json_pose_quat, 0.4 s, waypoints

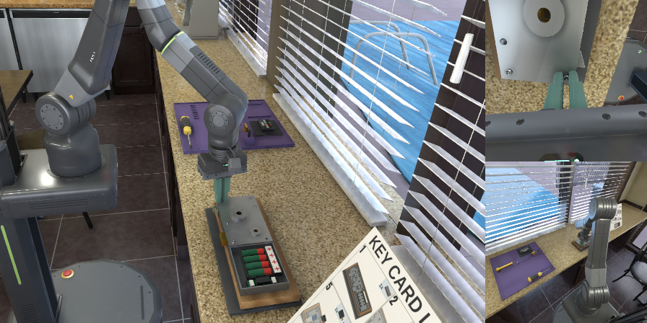R 439 -309 936, 0 0 -100, -98 -18 0, 7. Base. Camera 261 -1140 1544, 23 83 -51, 97 -24 5
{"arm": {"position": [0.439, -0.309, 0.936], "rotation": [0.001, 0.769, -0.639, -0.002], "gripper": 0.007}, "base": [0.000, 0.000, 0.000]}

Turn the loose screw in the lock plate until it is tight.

{"arm": {"rotation": [0.001, 0.445, -0.896, 0.000], "gripper": 0.000}}
